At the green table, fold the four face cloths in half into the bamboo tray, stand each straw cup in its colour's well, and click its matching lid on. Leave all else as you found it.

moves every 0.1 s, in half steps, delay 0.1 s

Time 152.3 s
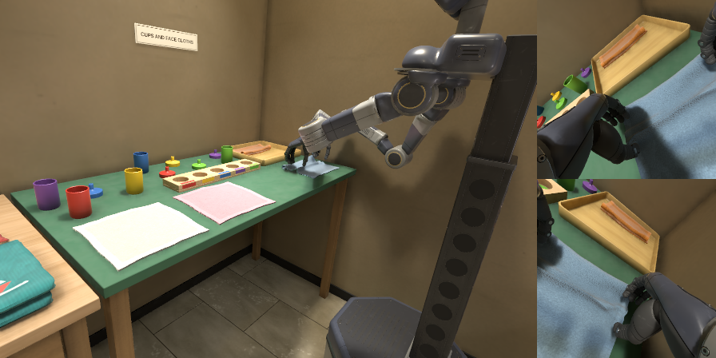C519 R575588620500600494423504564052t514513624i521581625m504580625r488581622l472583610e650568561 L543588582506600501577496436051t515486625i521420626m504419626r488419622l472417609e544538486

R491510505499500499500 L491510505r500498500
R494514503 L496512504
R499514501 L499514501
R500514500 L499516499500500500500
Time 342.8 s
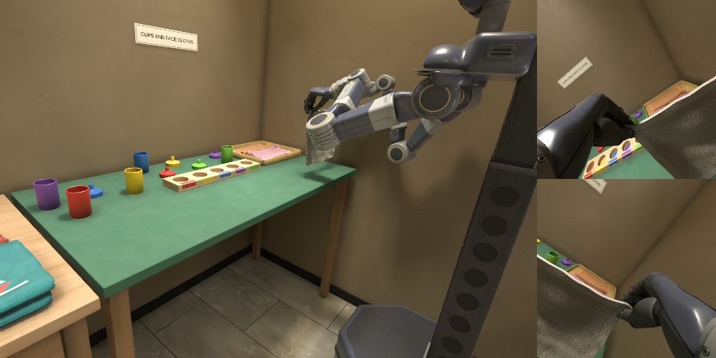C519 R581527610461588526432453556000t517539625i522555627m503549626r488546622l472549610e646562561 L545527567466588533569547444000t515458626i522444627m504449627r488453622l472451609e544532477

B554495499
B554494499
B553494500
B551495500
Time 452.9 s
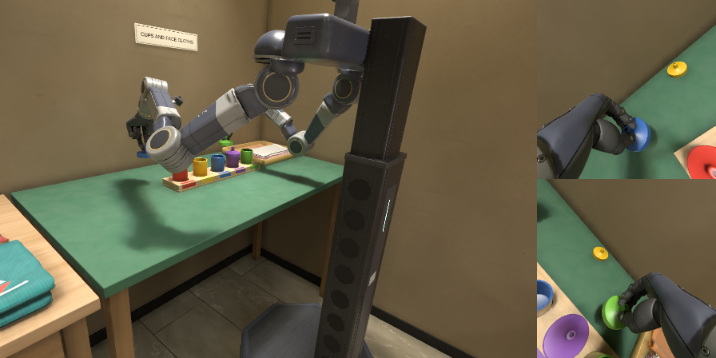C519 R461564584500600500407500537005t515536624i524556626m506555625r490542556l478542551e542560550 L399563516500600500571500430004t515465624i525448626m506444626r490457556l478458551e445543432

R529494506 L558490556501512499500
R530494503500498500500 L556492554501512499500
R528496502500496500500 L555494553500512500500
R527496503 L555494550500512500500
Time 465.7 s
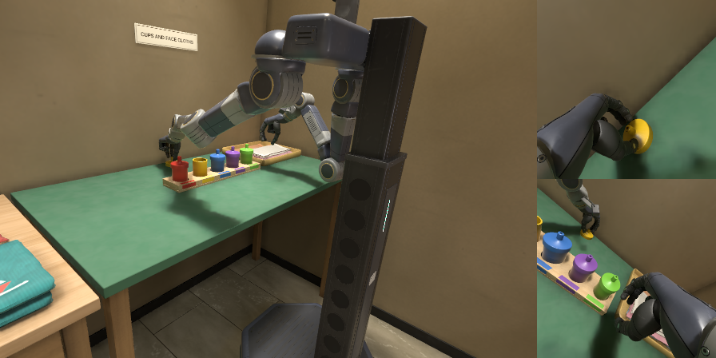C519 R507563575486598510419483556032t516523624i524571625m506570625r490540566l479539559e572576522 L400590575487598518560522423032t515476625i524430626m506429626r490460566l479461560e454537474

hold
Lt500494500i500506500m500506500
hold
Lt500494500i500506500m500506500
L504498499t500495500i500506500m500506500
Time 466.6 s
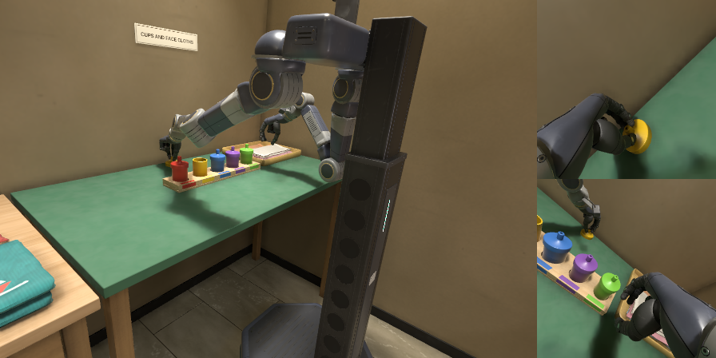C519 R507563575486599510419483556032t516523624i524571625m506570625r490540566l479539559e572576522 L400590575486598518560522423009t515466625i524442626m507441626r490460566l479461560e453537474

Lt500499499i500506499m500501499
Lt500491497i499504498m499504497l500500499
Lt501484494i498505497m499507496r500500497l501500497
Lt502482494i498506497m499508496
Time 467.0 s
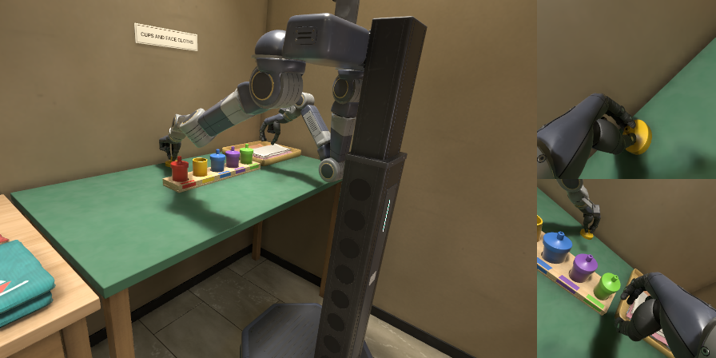C519 R507563575486599510419483556032t516523624i524571625m506570625r490540566l479539559e572576522 L400590575487598518560522423006t515465625i524445626m506443625r490460565l479461559e453536474

Lt502486496i498505498m500507497r500500497l501499497
Li499506498r500500497l501499497
Lr500500497
Lr500500497l500500498
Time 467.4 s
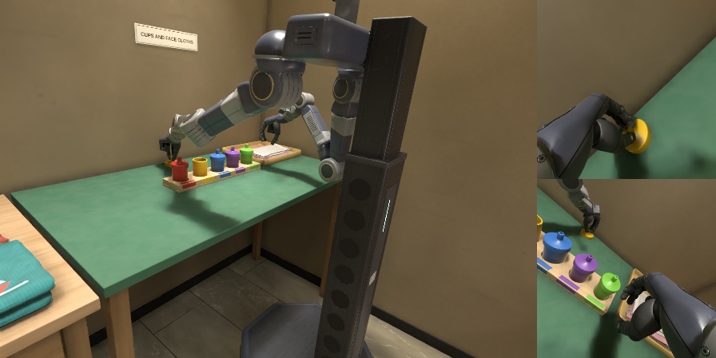C519 R507563575486599510419483556032t516523624i524571625m506570625r490540566l479539559e572576522 L400590575487598518560522423005t515464625i524445625m506443626r490460561l479460555e453536474

Lt501486495r500500497l500500498
Li498507498m499508497l500500498
Lt501485495r500499498l500499498
Li498507497m500508496
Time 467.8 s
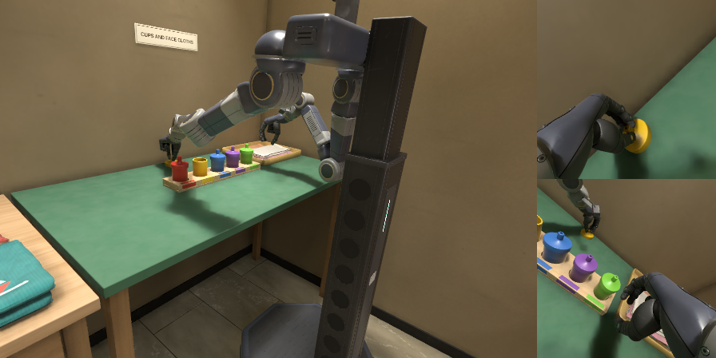C519 R507563575486599510419483556032t516523624i524571625m506570625r490540566l479539559e572576522 L400590575487598518560522423004t515464624i524445626m506443626r490460558l479460552e453536474

Li498507497r499499498
Lt502485495m500509496r499499499l500499499
Lt502484494
hold
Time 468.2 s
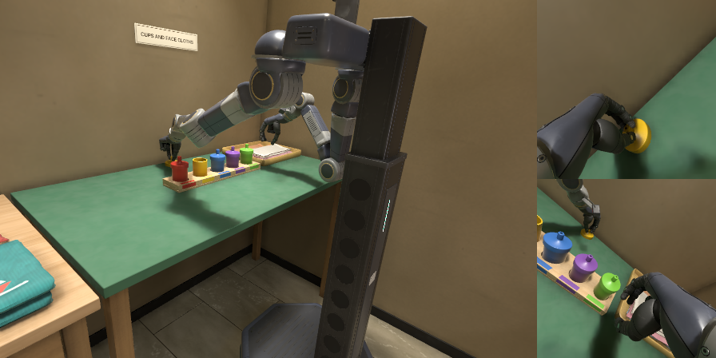C519 R507563575486599510419483556032t516523624i524571625m506570625r490540566l479539559e572576522 L400590575487598518560522423004t515464624i524446625m507443626r490458557l478459551e453536474

L503490497t502483494i498508497r500498499
L503474495
L505464493
L508460491
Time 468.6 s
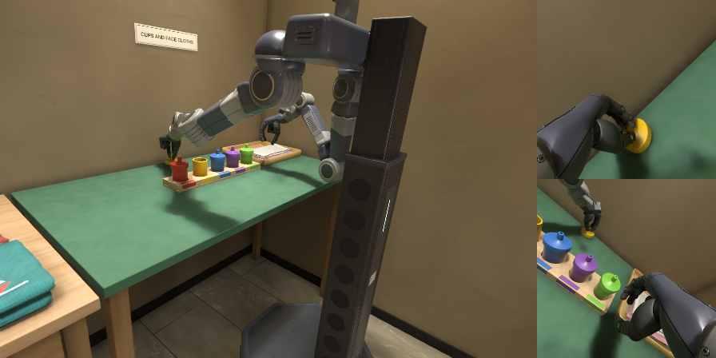C519 R507563575486599510419483556032t516523624i524571625m506570625r490540566l479539559e572576522 L400586574486597518560522423004t516463624i525446625m506443626r490457556l478459551e452536472

L512458487
L517458480
L523458472
L531458462
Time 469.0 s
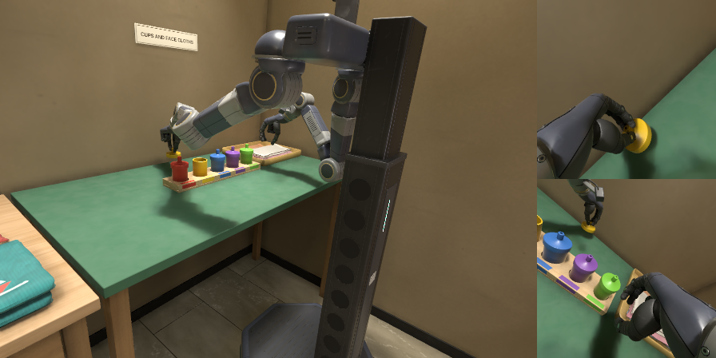C519 R507563575486599510419483556032t516523624i524571625m506570625r490540566l479539559e572576522 L404577570486597518560522423004t516463624i525446625m506443626r490457556l478459551e449538466

L536460457e487512453
L541464453
L543468449
L543474449
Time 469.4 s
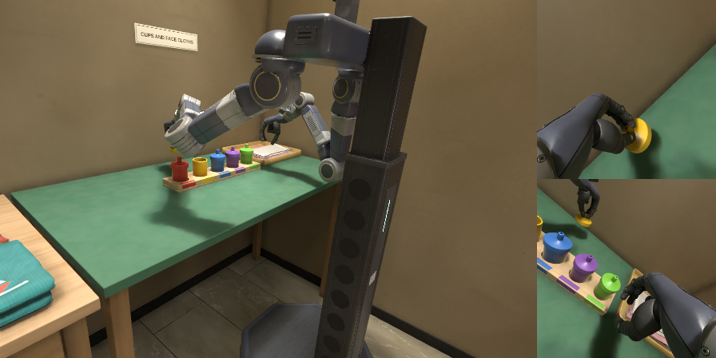C519 R507563575486599510419483556032t516523624i524571625m506570625r490540566l479539559e572576522 L412569560486597518560523424004t516463624i525446625m506443626r490457556l478459551e448542455

L544478450
L545480449
L547482447e507518459
L548484446e508518461
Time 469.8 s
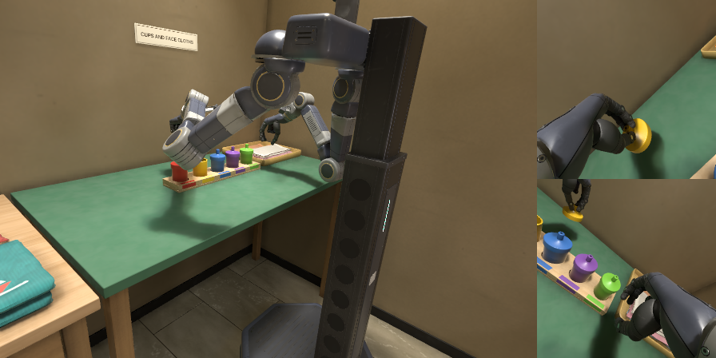C519 R507563575486599510419483556032t516523624i524571625m506570625r490540566l479539559e572576522 L422564549486597518560523424004t516463624i525446625m506443626r490457556l478459551e449547445

L547488447e511520464
L545492452
L544496456
L541500458
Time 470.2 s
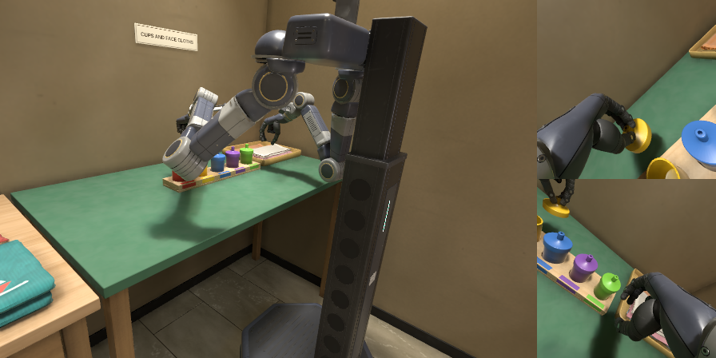C519 R507563575486599510419483556032t516523624i524571625m506570625r490540566l479539559e572576522 L432562538486597518560523424004t516463624i525446625m506443626r490457556l478459551e453553438

L536504462
L532508466
L530512471e521516476
L527514473e520514477
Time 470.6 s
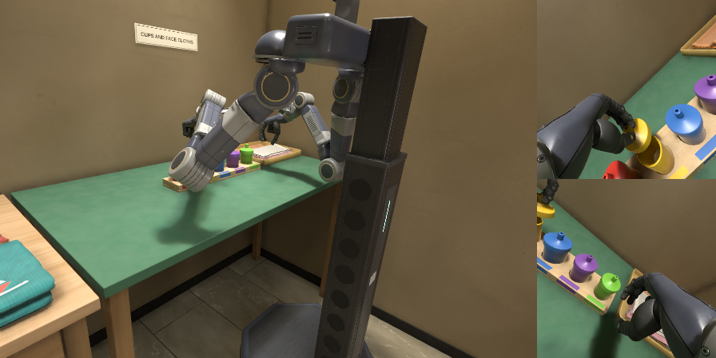C519 R507563575486599510419483556032t516523624i524571625m506570625r490540566l479539559e572576522 L439564531486597518560523423004t516463624i525446625m506443626r490457556l478459551e458557432

L519510483
L509504492
hold
hold
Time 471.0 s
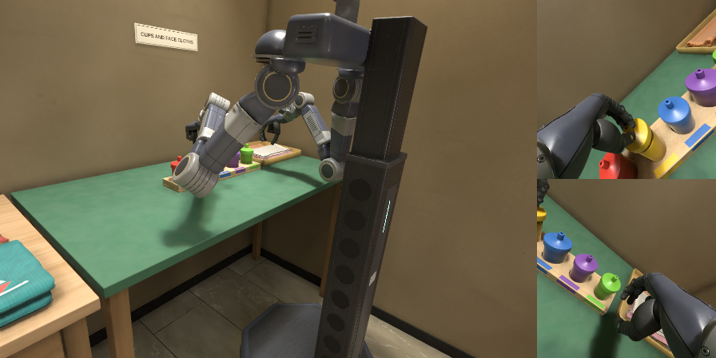C519 R507563575486599510419483556032t516523624i524571625m506570625r490540566l479539559e572576522 L441566529487597518560522423004t516463624i525446625m506443626r490457556l478459551e460559430

L503504500499500501500
L503508500497500503500
L503510500497500503500
L503512500
L503514500499500501500m499510495
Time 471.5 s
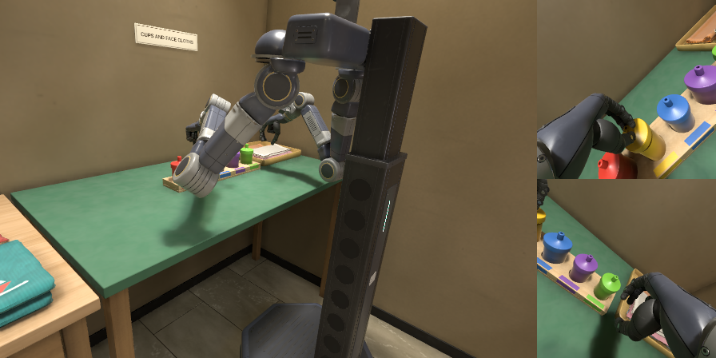C519 R507563575486599510419483556032t516523624i524571625m506570625r490540566l479539559e572576522 L441568529485598516560522423004t516463624i525446625m506443626r490457556l478459551e461559430

L501514499
L501514499
L501512499
L500508500
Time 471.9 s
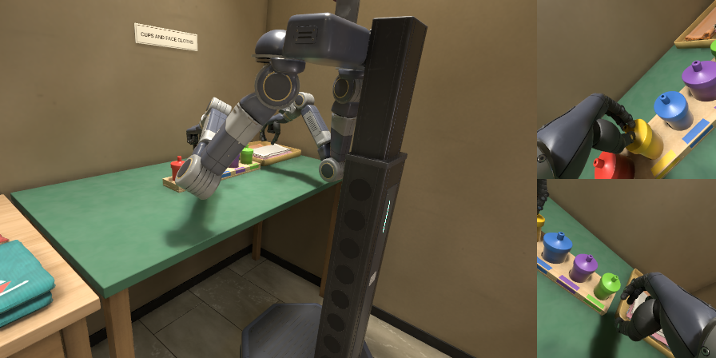C519 R507563575486599510419483556032t516523624i524571625m506570625r490540566l479539559e572576522 L441570529485598515560521423004t516463624i525446625m506443626r490457556l478459551e462560430

hold
hold
L503502497
L501506499
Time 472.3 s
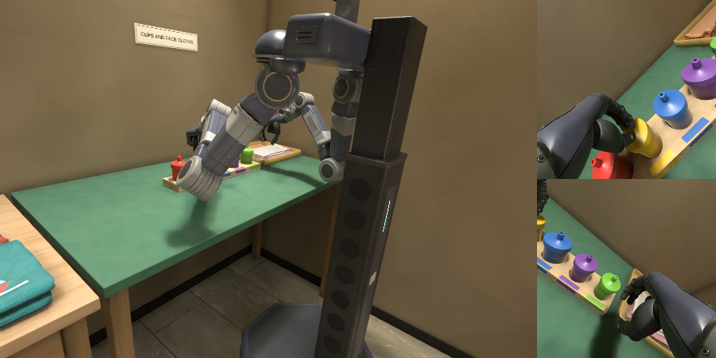C519 R507563575486599510419483556032t516523624i524571625m506570625r490540566l479539559e572576522 L441571529485598515560521423004t516463624i525446625m506443625r490457556l478459551e463561429

L501508499
L501510499
L501514499t501484494i497509496
L501516499
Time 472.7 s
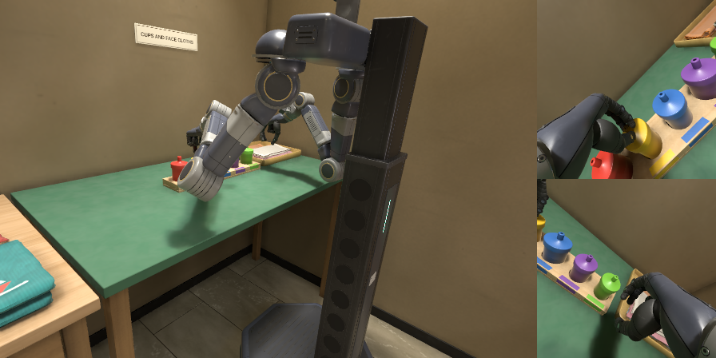C519 R507563575486599510419483556032t516523624i524571625m506570625r490540566l479539559e572576522 L441572529484597516560522423003t516463624i525446625m506443625r490457556l478459551e464561429

L501518499
L500520500
L499524499
L499526499t501484494i498508497m500509496
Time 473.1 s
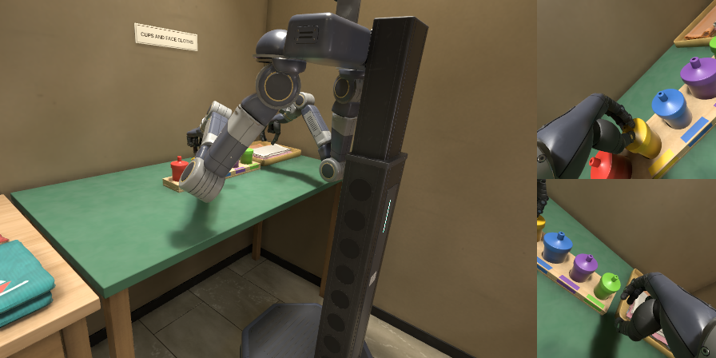C519 R507563575486598510419483556032t516523624i524571625m506570625r490540566l479539559e572576522 L441572529484597517560523423003t516463624i524446625m506443625r490457556l478459551e464562429

L499530499
L500532500
hold
hold
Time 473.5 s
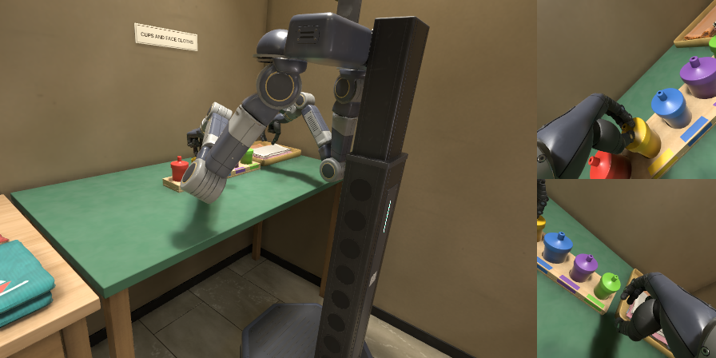C519 R507563575486598510419483556032t516523624i524571625m506570625r490540566l479539559e572576522 L442573529483597517560524423003t516461623i524445625m506441625r490457556l478459551e465562428

L499526501
L499520501
L499514501
L499508501
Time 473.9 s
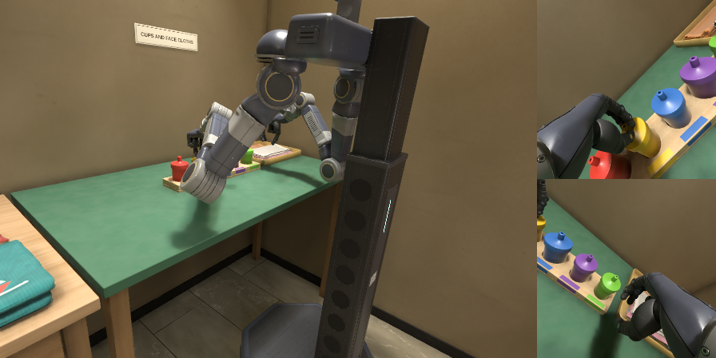C519 R507563575486598510419483556032t516523624i524571625m506570625r490540566l479539559e572576522 L442573529484597516560523423003t516461623i524445625m506441625r490457556l478459551e464562429

L500502500
L500496500e490492501
L500490500
L501486499
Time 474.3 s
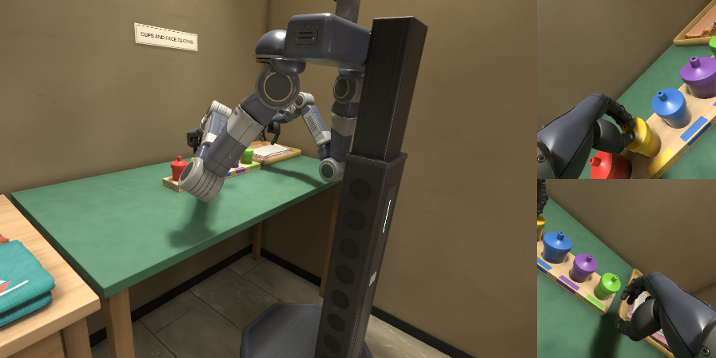C519 R507563575486599510419483556032t516523624i524571625m506570625r490540566l479539559e572576522 L441572529485598515560521423003t516461623i524445625m506441626r490457556l478459551e463561429

L503484497
L501486499
L501492499
hold
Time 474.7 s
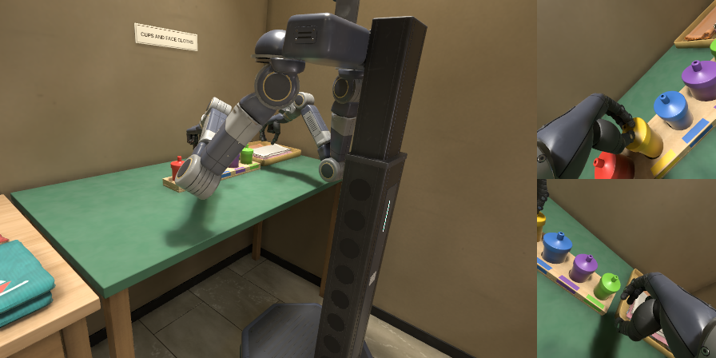C519 R507563575486599510419483556032t516523624i524571625m506570625r490540566l479539559e572576522 L441569529485598515560521423003t516461623i524445625m506441626r490457556l478459551e462560430

hold
L500502497
L502506496
L502510496
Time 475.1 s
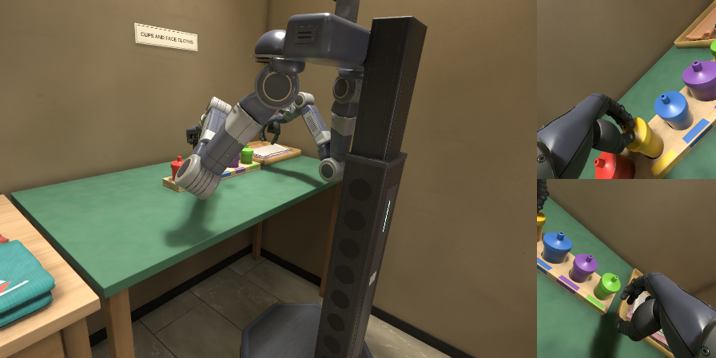C519 R507563575486599510419483556032t516523624i524571625m506570625r490540566l479539559e572576522 L441570528485598515560521423003t516461623i524445625m506441626r490457556l478459551e462560430

L501510499
L500510500
L500508500
L501504499
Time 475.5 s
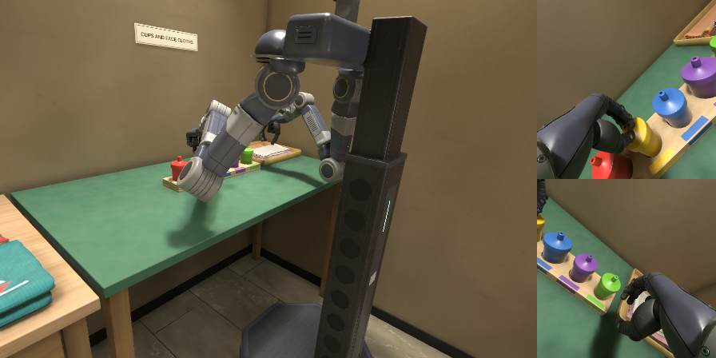C519 R507563575486599510419483556032t516523624i524571625m506570625r490540566l479539559e572576522 L441572529485598515560521423003t516461623i524445625m506441626r490457556l478459551e463561429

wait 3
Lt501492498i499504499m500506498
Lt500501500i500501500m500501500
Lt500502500i500499500m500499500
Lt500503500i500497500m500497500
